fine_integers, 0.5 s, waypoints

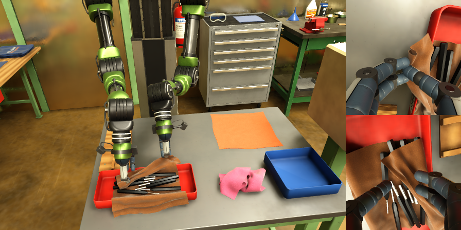R 725 -32 919, -11 0 -99, -99 -3 11, 33, tips 0 -26 145, 12 24 147, -12 25 147. L 619 92 913, 3 1 -100, 99 15 3, 0, tips 0 8 143, 12 0 145, -12 3 143. Base. Camera 1353 162 1560, -84 -4 -54, -3 100 -4
72535,-3226,91936,21966,-21397,-1171,3306,0,-2556,14549,1151,2447,14664,-1151,2471,14688,61875,9209,91299,20335,23672,399,0,0,764,14274,1152,7,14506,-1152,320,14344,0,0,0

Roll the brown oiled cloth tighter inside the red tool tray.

72535,-3259,89318,21947,-21376,-1191,3283,0,-2565,14544,1151,2374,14657,-1152,2463,14681,61866,9204,91301,20339,23674,394,0,0,-926,13342,1151,1424,13670,-1151,1393,13707,4,-16,0
